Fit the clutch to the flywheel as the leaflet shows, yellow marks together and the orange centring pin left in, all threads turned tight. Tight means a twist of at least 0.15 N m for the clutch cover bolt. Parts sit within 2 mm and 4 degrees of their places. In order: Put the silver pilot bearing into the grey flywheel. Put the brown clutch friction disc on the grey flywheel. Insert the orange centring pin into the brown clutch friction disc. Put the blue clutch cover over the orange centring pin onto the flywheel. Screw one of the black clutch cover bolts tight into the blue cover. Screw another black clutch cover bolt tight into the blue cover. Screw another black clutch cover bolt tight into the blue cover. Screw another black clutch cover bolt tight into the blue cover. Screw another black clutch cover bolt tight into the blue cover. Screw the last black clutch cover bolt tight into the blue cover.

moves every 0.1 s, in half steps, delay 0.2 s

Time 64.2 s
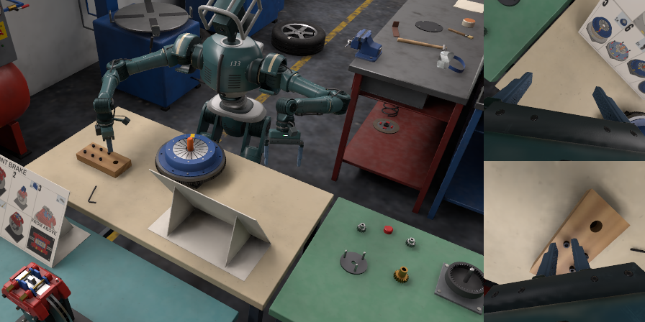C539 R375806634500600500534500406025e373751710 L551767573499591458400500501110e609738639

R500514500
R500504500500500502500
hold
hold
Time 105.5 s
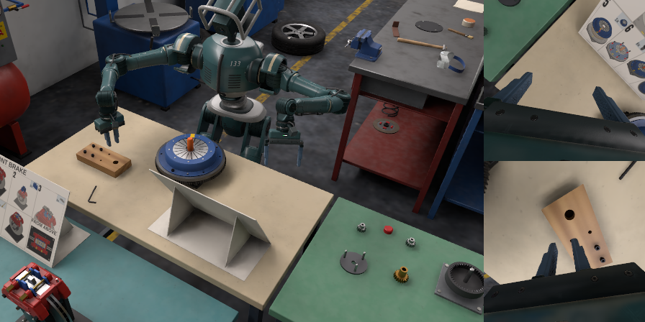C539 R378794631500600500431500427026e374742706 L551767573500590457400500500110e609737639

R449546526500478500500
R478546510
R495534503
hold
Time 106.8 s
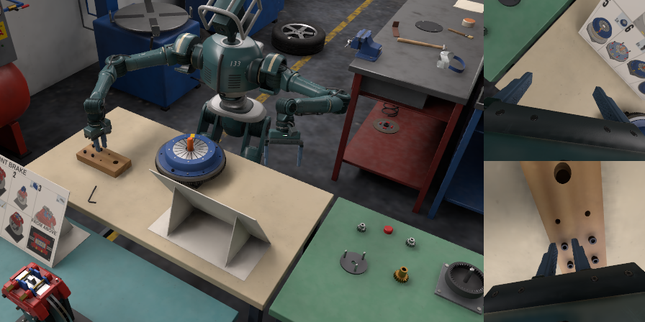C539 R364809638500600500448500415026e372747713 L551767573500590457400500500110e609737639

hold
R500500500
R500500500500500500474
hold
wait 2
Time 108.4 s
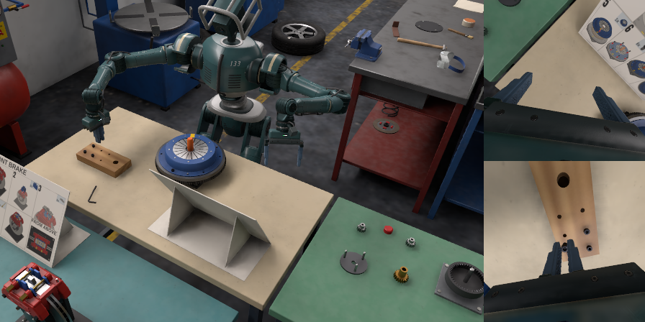C539 R365794638500600500448500415012e371743714 L551767573500590457400500500110e609737639

R596466509502476500500e498484500
R610488509502472500500e501492496
R616500508500472498500e502500488
R616502510500470498500e505502483
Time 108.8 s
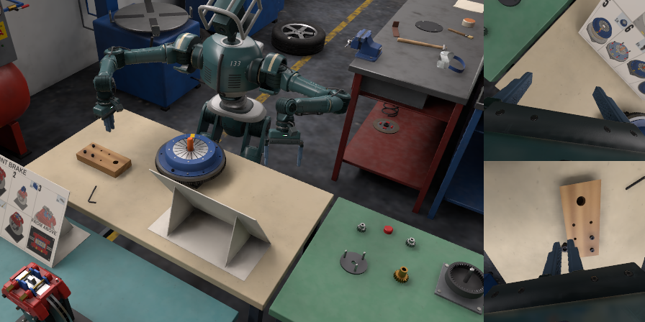C539 R380782639499600500459500409012e371738714 L551767573500590457400500500110e609737639

R616502510500470498500e509500473
R616502510500470498500
R616500508500472498500
R614500508500472500500
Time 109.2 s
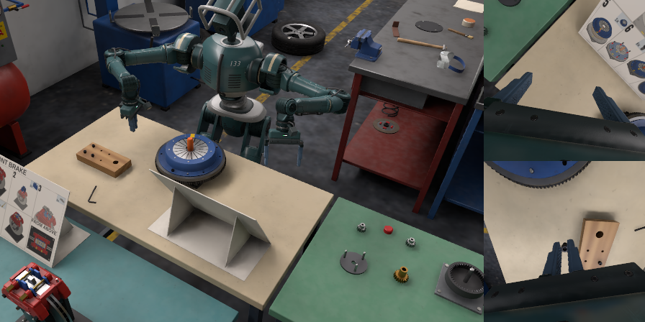C539 R404782642499600500480500402012e372738711 L551767573500590457400500500110e609737639

R614500510500472500500
R616500510500470498500
R616500510500470498500
R614500508500472498500
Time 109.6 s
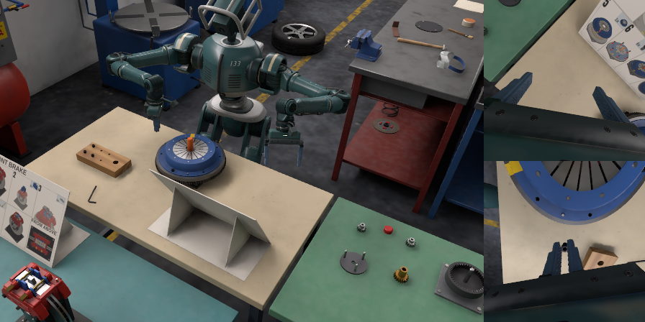C539 R428782644499600500501500400012e376738700 L551767573500590457400500500110e609737639

R614500508500472500500e555494426
R615500506500470500500e561490429
R612500495500470500500
R611500481500472498500
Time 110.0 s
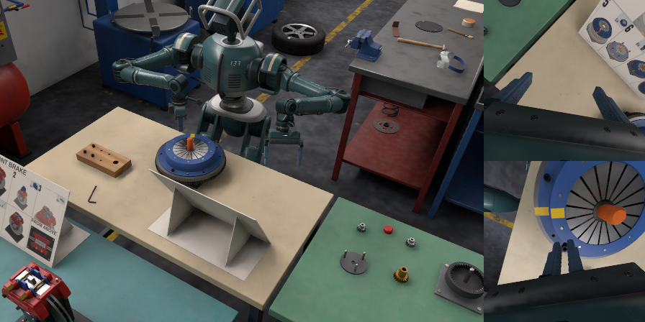C539 R453782646499600500522500402012e386738685 L550767572500590457400500500110e609737639

R605500459500472498500
R597500444500474498500
R596500438498474500500
R594506437498474500500
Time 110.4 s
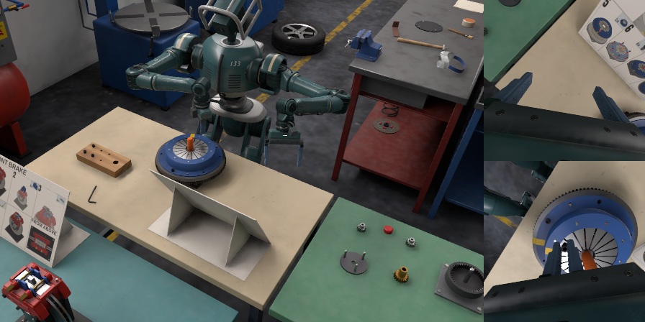C539 R475783640500600501542501409012e403737670 L551767573500590457400500500110e609737639

R574534448498480500500
R551562464498486500500
R524566480498492500500
R505552493
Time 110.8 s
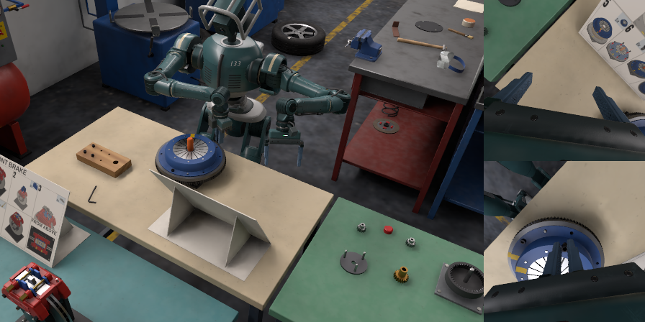C539 R493787629499600500556501417012e423737661 L551767573500590457400500500110e609737639

R498530500
hold
hold
hold
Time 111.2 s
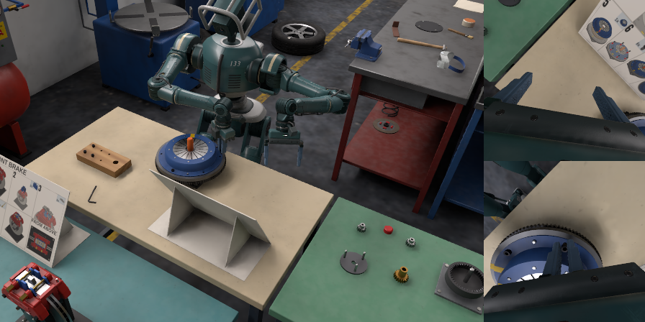C539 R495796627499600500558500418012e427742660 L550767573500590457400500500110e609737639

R495504495
R492510490500500498500
R493514493
R496514497
R500514500
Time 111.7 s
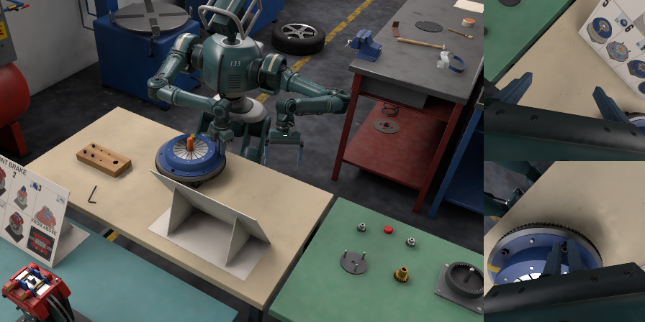C539 R494798626500600500558500418012e426743661 L551767573500590457400500500110e609737639

R500512500500504500500
R500506498500522500500
R500504498500540500500
R500504498500552500500
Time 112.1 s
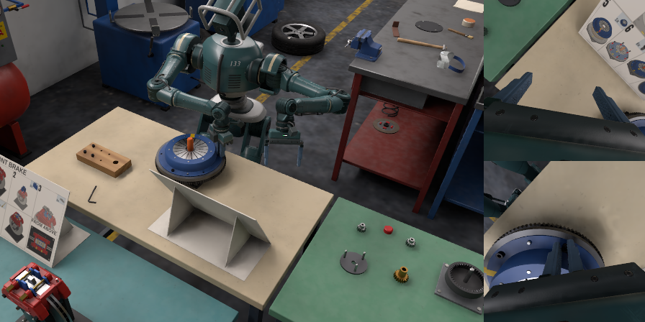C539 R494800626500600500556500417012e426744661 L551767573500590457400500500110e609737639

R500504498502558500500
R501504496502560500500
R501504496500554500500
R500504498500536500500
